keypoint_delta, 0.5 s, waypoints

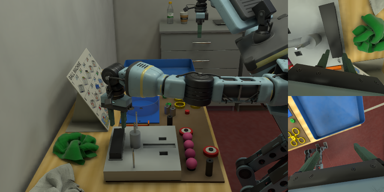R 308 433 1761, 0 100 0, 16 0 99, 110. L -119 605 1039, 0 100 0, -90 0 43, 41. Base. Camera 728, -1 42 91, 100 3 0

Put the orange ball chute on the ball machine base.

R500500500 L513503567520499526476500476 B500500500
